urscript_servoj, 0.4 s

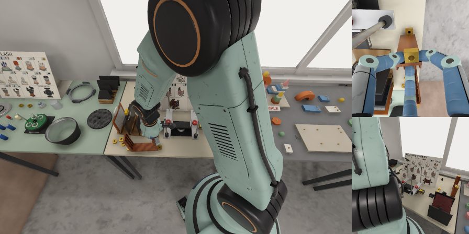R joints -19 24 128 -4 24 -98, 357 126 139, 1 1 -100, -51 86 0, 15, tips 0 -17 144, 17 10 145, -8 4 144. Torso joints 310. Base. Camera 33 177 771, 50 -26 -83, -46 -89 0
servoj([-0.3297, 0.4107, 2.2254, -0.0632, 0.4115, -1.7183])
rq_move(228)
set_thumb([0.000, -0.017, 0.144])
set_index([0.017, 0.010, 0.145])
set_middle([-0.008, 0.004, 0.144])
set_torso([0.310])
set_base([0.000, 0.000, 0.0000])

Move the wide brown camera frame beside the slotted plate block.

servoj([-0.3302, 0.4183, 2.2251, -0.0672, 0.4040, -1.7143])
rq_move(255)
set_thumb([0.002, -0.009, 0.141])
set_index([-0.015, -0.007, 0.121])
set_middle([0.013, 0.005, 0.133])
set_base([0.000, 0.000, -0.0001])
